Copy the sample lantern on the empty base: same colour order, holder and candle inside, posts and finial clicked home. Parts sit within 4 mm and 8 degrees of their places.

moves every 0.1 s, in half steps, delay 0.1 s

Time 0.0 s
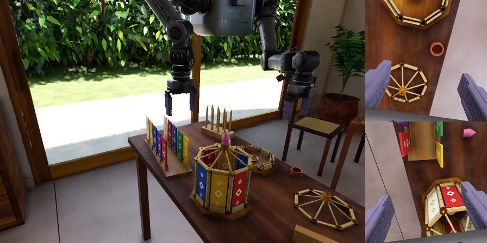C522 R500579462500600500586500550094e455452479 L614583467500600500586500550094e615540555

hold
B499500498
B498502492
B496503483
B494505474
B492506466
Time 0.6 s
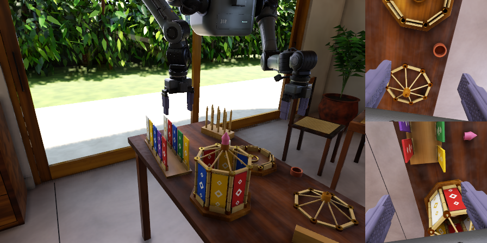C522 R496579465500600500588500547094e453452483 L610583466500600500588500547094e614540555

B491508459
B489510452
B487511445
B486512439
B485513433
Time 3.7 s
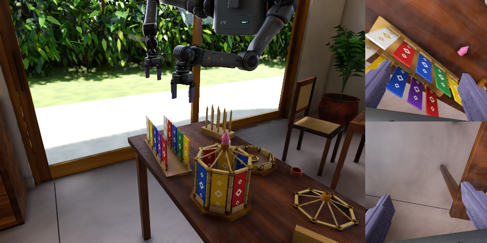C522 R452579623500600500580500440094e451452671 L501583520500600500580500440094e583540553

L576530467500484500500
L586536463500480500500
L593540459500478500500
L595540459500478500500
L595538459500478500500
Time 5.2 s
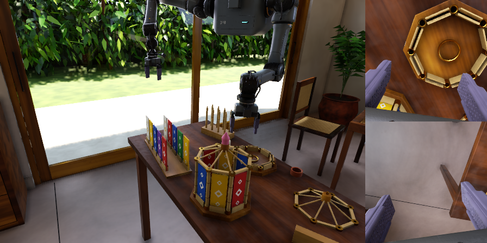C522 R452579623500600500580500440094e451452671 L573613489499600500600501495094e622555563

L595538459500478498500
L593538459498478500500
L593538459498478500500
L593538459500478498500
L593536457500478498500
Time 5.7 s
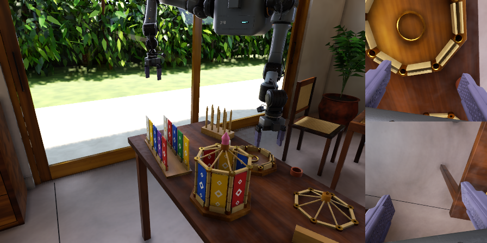C522 R452579624500600500580500440094e451452671 L599624478499600500599501516094e622555563

L595536459498478500500
L590536463498478500500
L576532467500482500500
L557522474500486498500
L531510487498492498500
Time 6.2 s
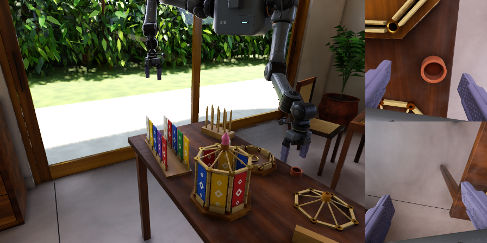C522 R452579623500600500580500440094e451452671 L624634467499600500594501535094e621553553

L510504497
L500502502500500500500
hold
L500504498
L500530500
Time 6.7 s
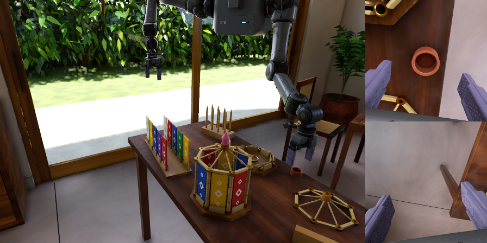C522 R452579623500600500580500440094e451452671 L628635466500600500592500539094e622553551

L498554500
L498556500
L500544500500500500460
L500528500500500500460
L500516500498500500460
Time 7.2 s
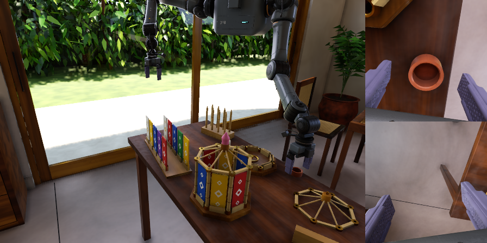C522 R452579623500600500580500440094e451452671 L628647466500600500592500539094e621551545

L500506500
L500502502500500500460
L500500500500500500466
hold
hold
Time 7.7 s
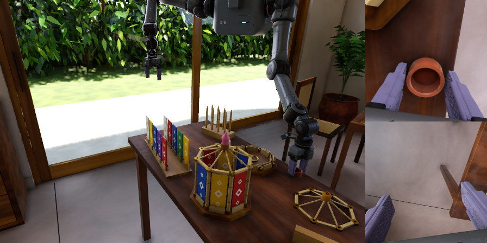C522 R452579623500600500580500440094e451452671 L628649466500600500592500539050e621551544

hold
hold
hold
L500484500
L498464502500502500500
L487446507500514500500
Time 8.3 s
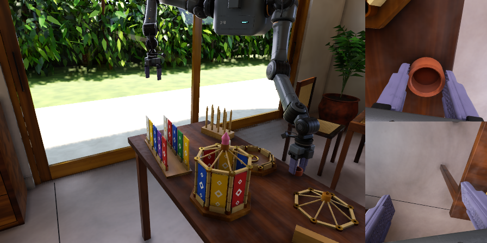C522 R452579623500600500580500440094e451452671 L628646466500600499592500539047e621551545

L470438517502528500500
L449452531502534500500
L429472541500536500500
L421488548500536500500
L421494548500536500500
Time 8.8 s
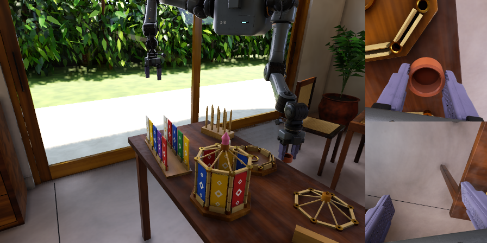C522 R452579623500600500580500440094e451452671 L615634473500600499599500512047e622555558

L421494544500536500500
L421496544500538500500
L423512544500538500500
L429528543502536502500
L440530534500530502500
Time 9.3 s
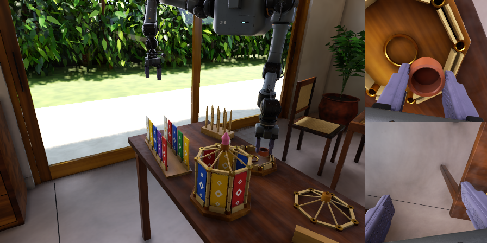C522 R452579623500600500580500440094e451451671 L593635486501600499597499476047e622556567

L455526524500524500500
L476518514500514500500
hold
hold
hold
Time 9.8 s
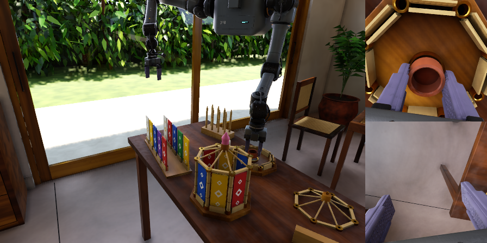C522 R452579623500600500580500440094e451452671 L585640490500600499593500462047e620556568

L500510500
L500520498
L500520498
L500516498
hold
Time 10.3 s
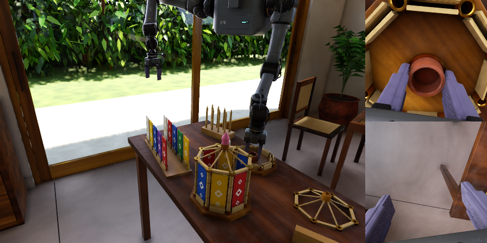C522 R452579623500600500580500440094e451452671 L585644490500600499593500462047e619556567

L500502500
hold
hold
L500502500500500500515
hold
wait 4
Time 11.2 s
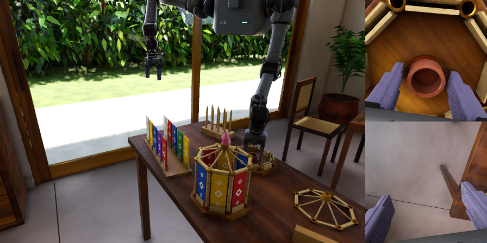C522 R452579623500600500580500440094e451452671 L585645490500600500593500462062e619555567

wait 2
L500478500
L498454504500502500521
L488442521500512500500
L472440539500524500500
L458458558502530500500
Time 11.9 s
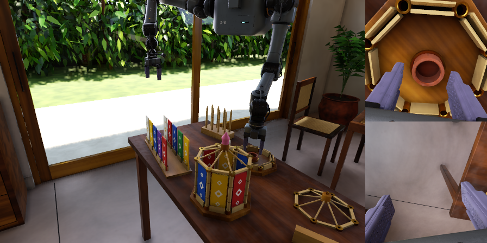C522 R452579623500600500580500440094e451452671 L584636492500600499591500459062e622556570

L449480571502532500500
L444492579500532500500
L442494579500530500500
L444494577502530500500
L446498573502530500500
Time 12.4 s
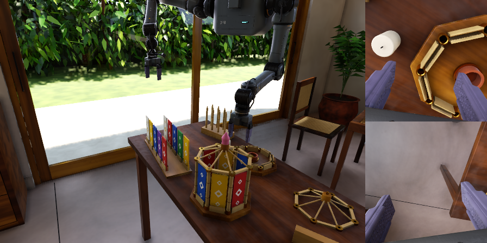C522 R452579624500600500580500440094e451452671 L570629511500600499575500434083e629556577

L460512554500524500500
L477524532500516500500
L489518513
hold
hold
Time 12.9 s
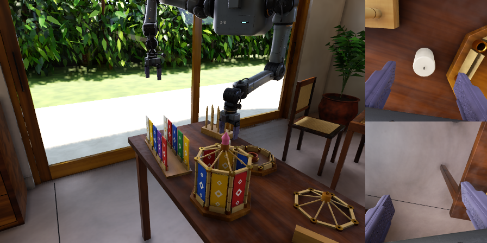C522 R452579623500600500580500440094e451452671 L561633523500600500561500421083e629556578

hold
L500522502
L498544502
L498546502
L500536500500502500460
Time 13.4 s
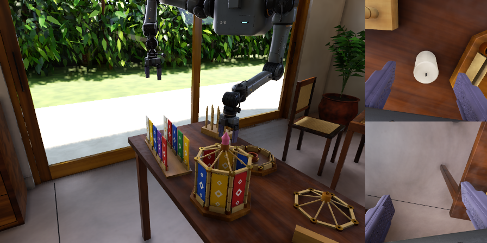C522 R452579623500600500580500440094e451452671 L560639524500600500562500421083e628556578

L502526498500500500460
L500516500500500500460
hold
hold
hold
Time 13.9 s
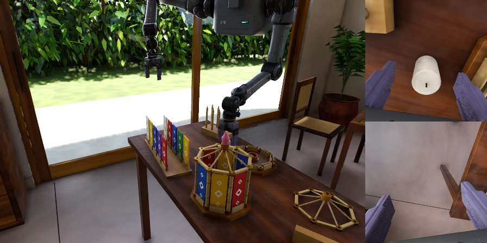C522 R452579623500600500580500440094e451452671 L560644524500600500561500421083e625556577

hold
hold
L500500500500500500460
L500500500500500500465
hold
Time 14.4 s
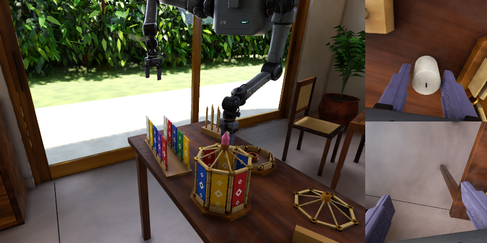C522 R452579623500600500580500440094e451452671 L560644524500600500561500421043e625556577

hold
hold
L500484500
L500462498
L502434496
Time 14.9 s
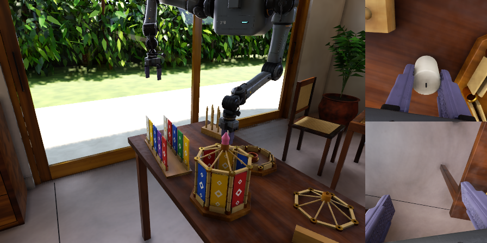C522 R452579623500600500580500440094e451452671 L560641524500600500561500421035e626556577

L507416489
L528434463
L547466434
L559492417
L561508416
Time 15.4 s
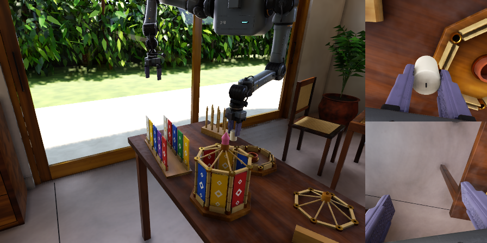C522 R452579623500600500580500440094e451452671 L568626513500600500561500421035e630556577

L563516416
L561516416
L551514429
L539510448
L521506472
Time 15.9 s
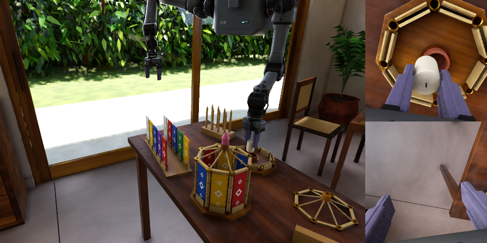C522 R452579623500600500580500440094e451452671 L583630492500600501561501421035e626556570

L507500491
hold
hold
L500512500
L498524500
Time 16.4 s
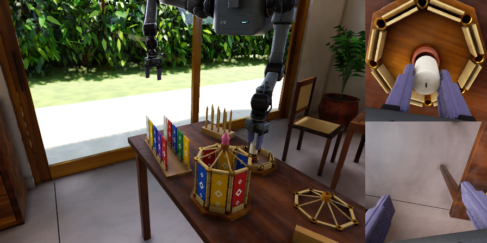C522 R452579623500600500580500440094e451452671 L585631490500600500561500421035e626556568

L498526500
L500524500
L500522502
L500518500
L500510500
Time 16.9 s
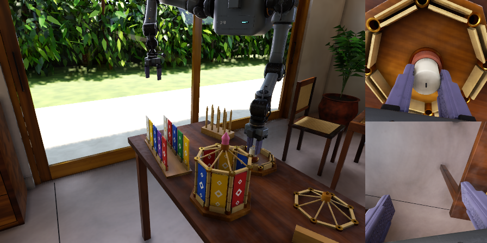C522 R452579623500600500580500440094e451452671 L585637490500600500561500421035e625556567

hold
hold
L500502500500500500514
hold
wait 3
L500500500
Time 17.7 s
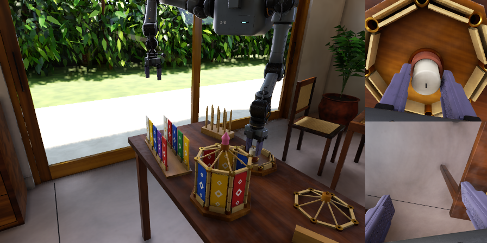C522 R452579623500600500580500440094e451452671 L585638490500600500561500421049e625556566

hold
hold
L500476502
L500450504500500500481
L494432518500508500500
L486424535500516500500
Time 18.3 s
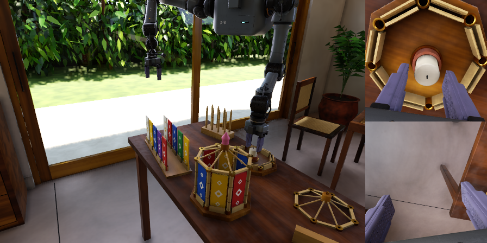C522 R452579623500600500580500440094e451452671 L585631490500600500560500420049e626556568

L476436560500518500500
L468452579500520500500
L465462587502522498500
L467464587502522498500
L465466587500522500500
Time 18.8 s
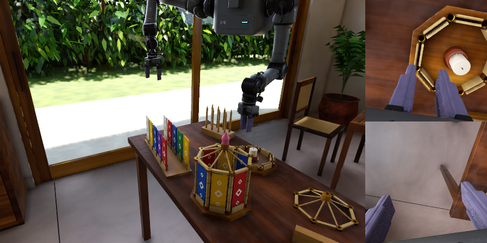C522 R452579624500600500580500440094e451452671 L577616509500600500544500410030e633556579

L465466589502522500500
L465466587502520500500e533496509
L465466587500520500500
L465474589502522500500
L465482589502522500500
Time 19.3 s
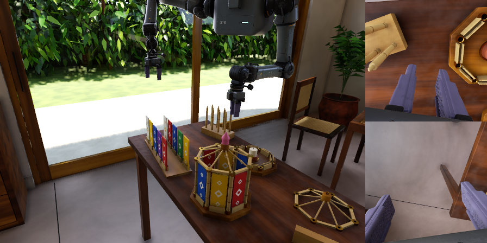C522 R452579623500600500580500440094e451452671 L568606533500600499526499403030e643555582

L470490575502518500500
L478496554502512500500
L487500529
L495500508500502500500
L500500500
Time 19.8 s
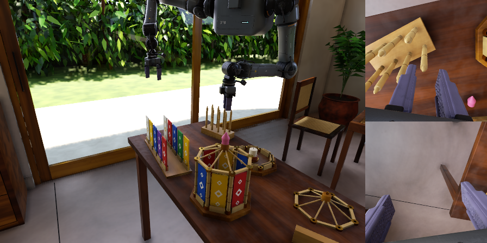C522 R452579623500600500580500440094e451452671 L561604549500600500514500401030e646554581

hold
L500504500
L498524500
L498546502
L498566502500500502500
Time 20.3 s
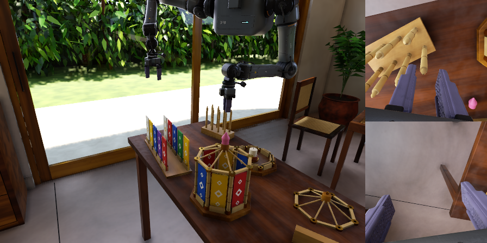C522 R452579623500600500580500440094e451452671 L561608548500600500514500401030e646554580

L500576500
L500562500
L498538500500500500471
L500522500
L502514500
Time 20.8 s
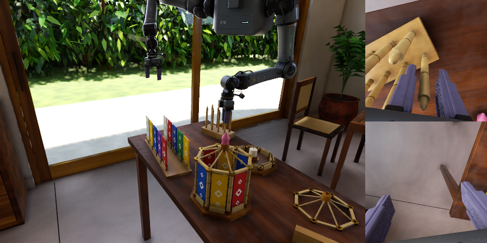C522 R452579623500600500580500440094e451452671 L561623549500600500514500401030e645555580

L500508500
hold
L500500500
hold
hold
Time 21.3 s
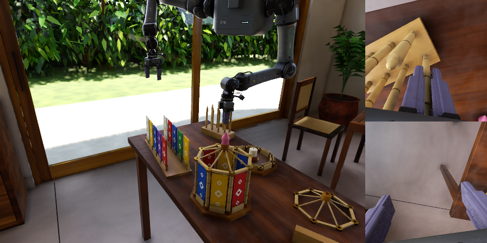C522 R452579623500600500580500440094e451452671 L561625549500600500514500401011e645555580

hold
hold
hold
L500482500
L500460498
L500432498
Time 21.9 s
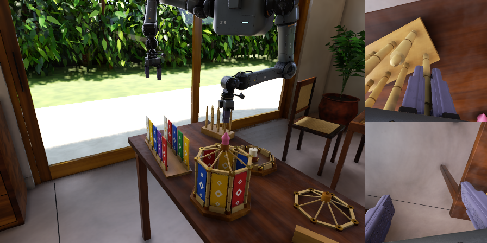C522 R452579623500600500580500440094e451452671 L561622549500600500514500401011e645555580

L503412492
L511418467500496500500
L521438436500492500500
L527468414500492498500
L530492401500492498500
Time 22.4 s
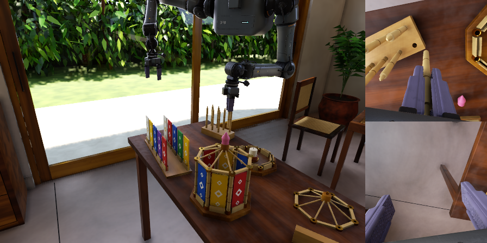C522 R452579623500600500580500440094e451452671 L564603539499600500517500401011e644555583

L533504395500490500500
L533504395498490500500
L533504395498490500500
L533504393498492500500
L533504395498492500500
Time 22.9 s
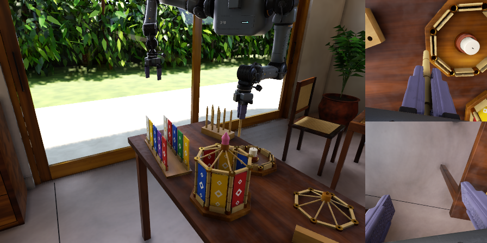C522 R452579623500600500580500440094e451452671 L574603510499600501526501403011e633556580

L533504395498490498500
L533506395498490498500
L533510397498492500500
L530524401500492500500
L530536405500490500500
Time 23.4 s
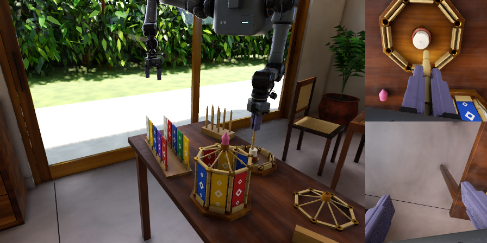C522 R452579623500600500580500440094e451452671 L583606482500600501534501406011e623556565

L524536420498492500500
L518528444498494500500
L509518471
hold
hold
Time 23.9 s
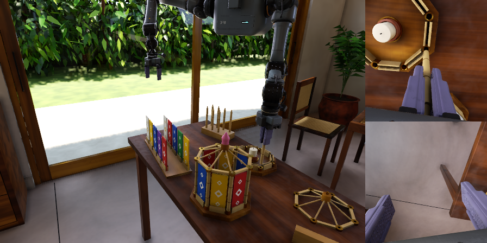C522 R452579623500600500580500440094e451452671 L587613466500600501539501408011e620552550

hold
L500514500
L502530502
L502530502
L500526502
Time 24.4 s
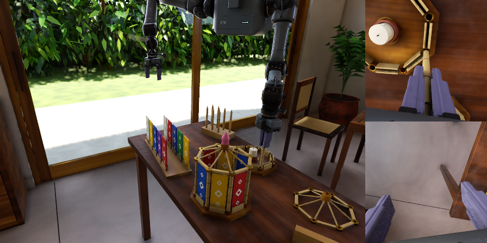C522 R452579623500600500580500440094e451452671 L588617466500600501539501408011e620552550

L498522500
L500520500
L500518500
L500518500
L500518502
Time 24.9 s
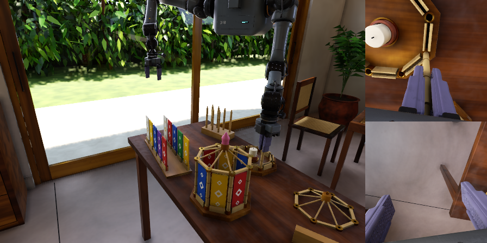C522 R452579623500600500580500440094e451451671 L588622466500600501539501408011e619552549

hold
hold
L500506502
L500498502
L500496502498500500500
hold
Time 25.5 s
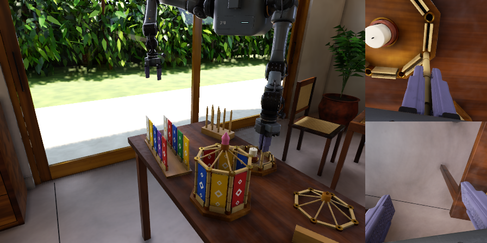C522 R452579624500600500580500440094e451452671 L588622466500600500539500408011e620552550

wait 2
L500498500500500500514
L500500498
hold
L500500500
hold
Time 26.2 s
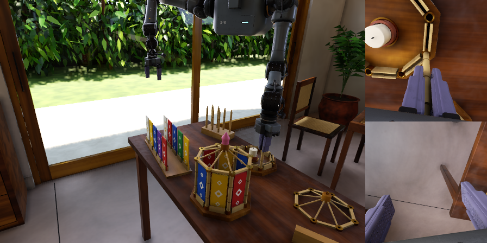C522 R452579624500600500580500440094e451452671 L588622466500600500539500408012e620552550

hold
hold
hold
L500476500
L500448500
L500422498
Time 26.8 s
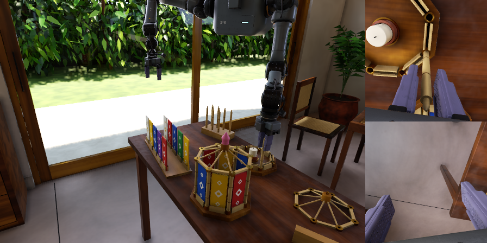C522 R452579624500600500580500440094e451452671 L588618466500600500539500408025e620552550

L500410504500500500504
L495414526
L491432553
L486466579
L482496595
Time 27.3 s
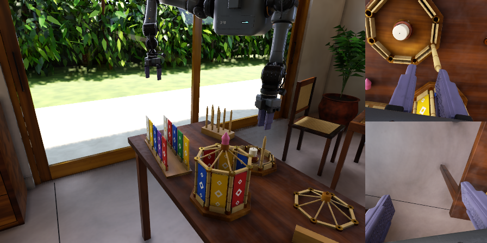C522 R452579623500600500580500440094e451452671 L586597474499600499539499408029e621554556

L482510603
L482512603
L480512600e542502563
L480510600
L482510601
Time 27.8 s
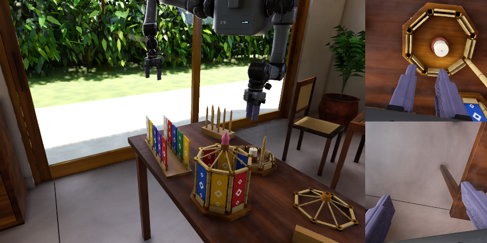C522 R452579623500600500580500440094e451452671 L581599502500600499539499408029e630556575

L482510601502500500500
L482510601
L480510600
L482512601
L482510601
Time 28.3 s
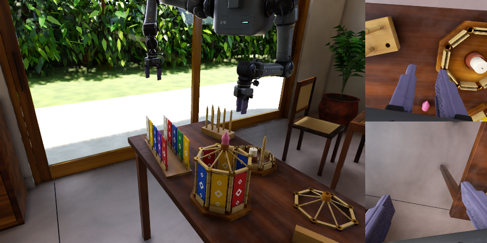C522 R452579623500600500580500440094e451452671 L575601530500600500539500408029e644554586

L480510600
L480510596
L484508581
L488506559
L493504529
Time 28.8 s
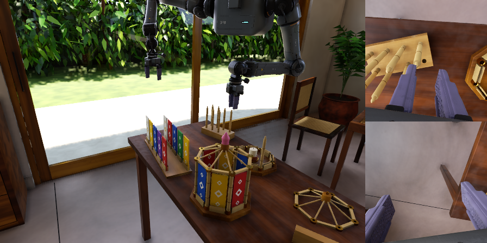C522 R452579623500600500580500440094e451452671 L571604555500600500539500408029e657551582

L499502508
L500500500
hold
hold
hold
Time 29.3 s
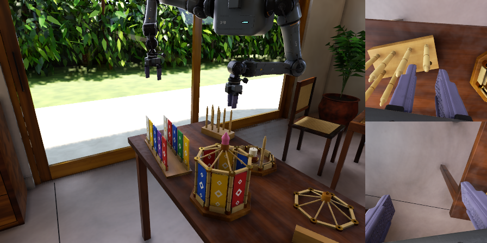C522 R452579623500600500580500440094e451452671 L570604558500600500539500408029e658551581

L500524498
L500548496
L500568498
L500576500
L500560500
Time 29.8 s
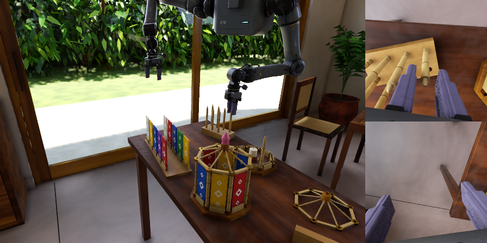C522 R452579623500600500580500440094e451452671 L570616557500600500539500408029e657551582

L498538500500500500471
L498522500
L500514500
hold
hold
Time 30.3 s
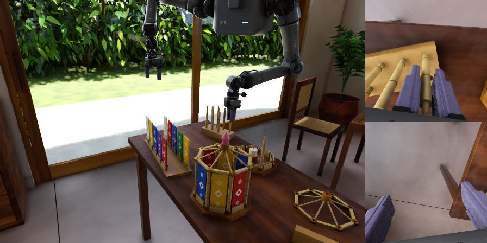C522 R452579623500600500580500440094e451452671 L570625557500600500539500408013e655552582

L500500500
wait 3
L500482500
L500460500
L500430498
L503412492
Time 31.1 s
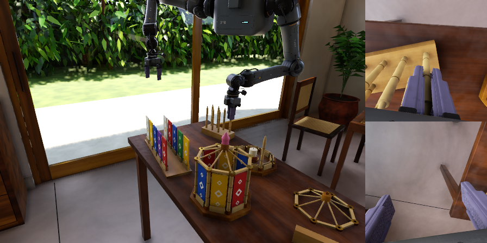C522 R452579623500600500580500440094e451452671 L570620557500600500539500408011e656552582

L514422465
L527446434
L535478413
L538504403
L540514400
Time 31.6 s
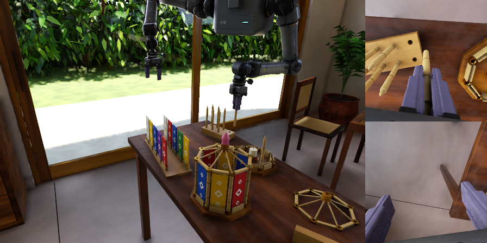C522 R452579623500600500580500440094e451452671 L575603545500600501539501408011e654551588

L543514396
L543514396
L541514398
L541514398
L541514398
